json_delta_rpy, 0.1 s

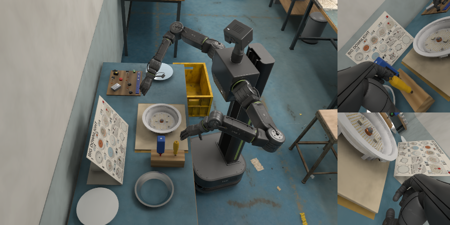R 551 -190 82, 27 -8 -96, 52 85 8, 8, tips 15 24 90, 15 54 92, 6 37 62, -8 34 55, -18 33 50. L 418 332 224, 0 0 -100, -91 42 0, 81, tips 13 10 103, 18 -89 104, 3 -90 105, -11 -90 102, -24 -88 86. Base. Camera 847 1166 1410, -22 -64 -74, -96 28 5

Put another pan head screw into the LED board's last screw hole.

{"right": {"position": {"x": -0.1, "y": -22.4, "z": -5.2}, "rotation": {"roll": 0.3, "pitch": 0.5, "yaw": -2.5}}}
